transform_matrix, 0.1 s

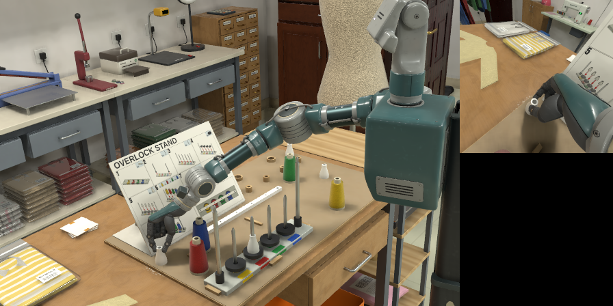R 677 162 61, -10 42 -90, 97 23 0, 4, tips 16 33 124, 16 60 125, 7 44 64, -10 41 57, -22 41 52. Base. Camera -174 1250 941, 44 -80 -40, -89 -46 -6
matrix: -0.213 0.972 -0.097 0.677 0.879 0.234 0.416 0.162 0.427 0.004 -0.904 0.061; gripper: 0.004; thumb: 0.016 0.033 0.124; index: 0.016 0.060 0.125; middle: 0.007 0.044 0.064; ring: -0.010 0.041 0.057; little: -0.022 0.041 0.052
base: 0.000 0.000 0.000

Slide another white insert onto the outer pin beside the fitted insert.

matrix: -0.214 0.972 -0.096 0.677 0.879 0.235 0.415 0.162 0.426 0.005 -0.905 0.061; gripper: 0.000; thumb: 0.017 0.046 0.120; index: 0.017 0.048 0.121; middle: 0.006 0.045 0.062; ring: -0.010 0.042 0.056; little: -0.022 0.042 0.051
